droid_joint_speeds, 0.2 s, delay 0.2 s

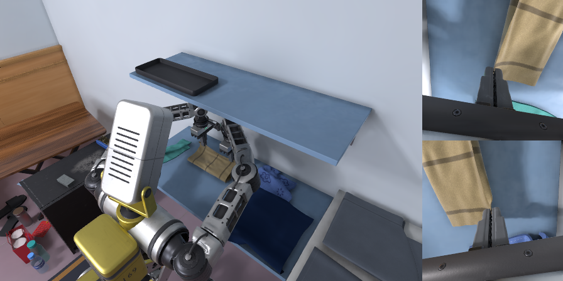R joints 103 -3 -98 48 -77 90 -40, 552 19 74, 6 0 -100, 100 -1 6, 2. L joints 103 31 -96 70 98 -91 -52, 558 194 73, 6 0 -100, -100 1 -6, 2. Torso joints 187. Base. Camera -152 -477 873, 59 51 -63, 64 -76 -3

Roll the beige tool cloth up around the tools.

[-0.08, -0.03, -0.05, -0.08, -0.09, -0.14, -0.05, 1.00, -0.08, 0.01, -0.01, 0.01, -0.13, 0.20, 0.01, 1.00, 0.000, 0.000, 0.000, 0.00]
